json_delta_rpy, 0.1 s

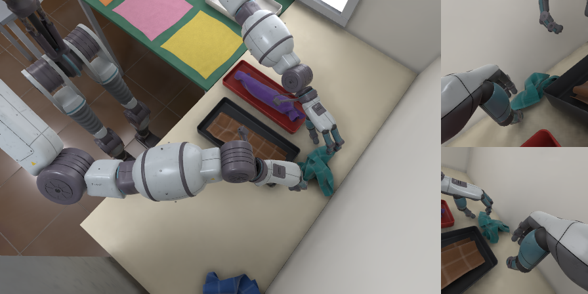R 789 125 138, 11 7 -99, 85 52 13, 44, tips 21 26 153, 30 90 154, 5 91 154. L 828 358 39, 52 -16 -84, -80 23 -55, 49, tips 22 -24 153, 30 -93 155, 6 -93 155. Base. Camera 784 -165 1047, -22 27 -94, 78 63 0

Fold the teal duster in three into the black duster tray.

{"right": {"grip": 0.38}, "left": {"position": {"x": 2.6, "y": 0.0, "z": -0.8}, "rotation": {"roll": -0.1, "pitch": -0.2, "yaw": 0.3}}}
